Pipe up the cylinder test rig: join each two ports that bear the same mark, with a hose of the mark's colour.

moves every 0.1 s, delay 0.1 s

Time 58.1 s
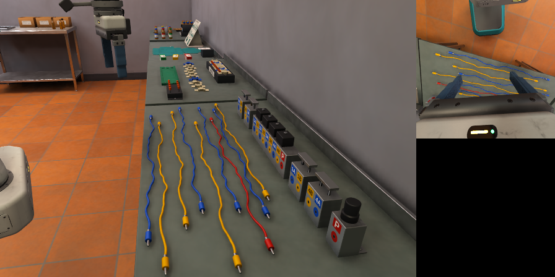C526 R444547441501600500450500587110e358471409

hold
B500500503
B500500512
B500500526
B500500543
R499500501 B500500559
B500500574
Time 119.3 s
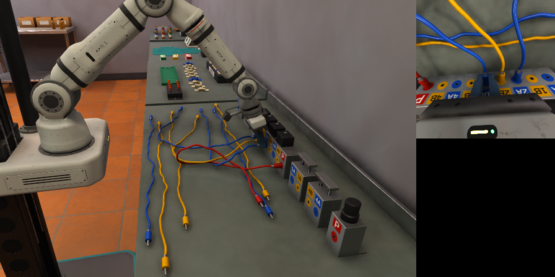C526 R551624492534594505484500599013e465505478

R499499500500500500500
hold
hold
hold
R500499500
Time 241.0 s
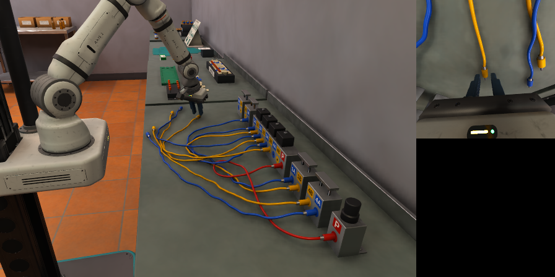C526 R491627576516594530412500547024e440499516

R500511500
hold
hold
R500499500
R500500500500500500476
hold
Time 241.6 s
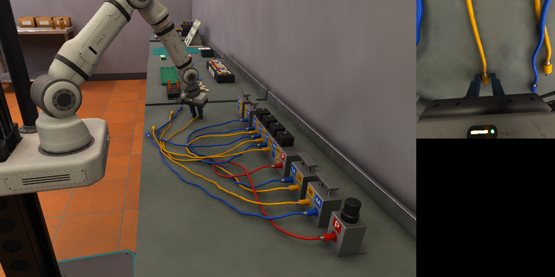C526 R491631576516594530412500547024e442502518

hold
hold
hold
hold
R500495500
R500488500
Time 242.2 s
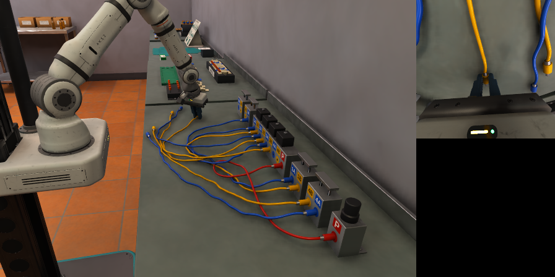C526 R491631576516594530412500547013e442502518

R500481500500503500500
R501478499500508500500
R504477500500513499500
R508478500500516499500
R513481500500518500500
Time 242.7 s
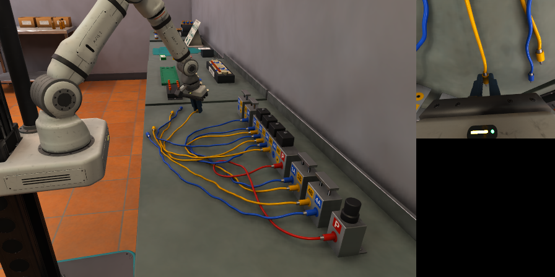C526 R492622576519594529417500556013e438497515

R519485499500519500500
R523490499499519500500
R524494500500519500500
R524498500500519500500
R524500500500519499500
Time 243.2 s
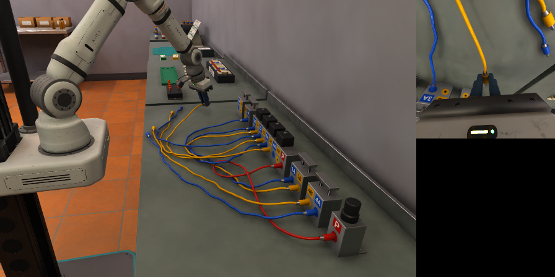C526 R501615576527594521439500579013e438497515

R525501500500519499500
R524502501500520500500
R524503501500519500500
R522505501500518500500
R523508501500514499500
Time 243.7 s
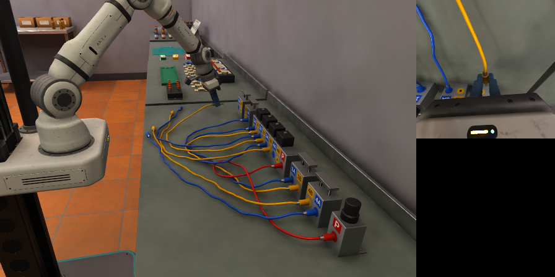C526 R514616576532594511469500595013e443503518

R525513502500509500500
R525515503500505500500
R523514503
R517510503
R513505502
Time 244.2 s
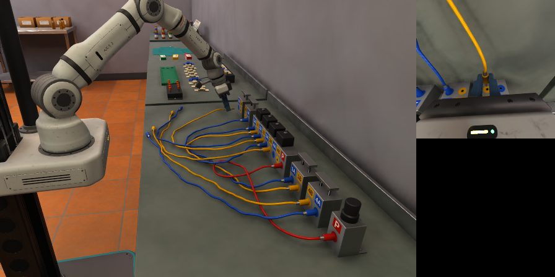C526 R526622577533594505484500599013e451513522

R508501501
hold
hold
hold
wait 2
R503500501
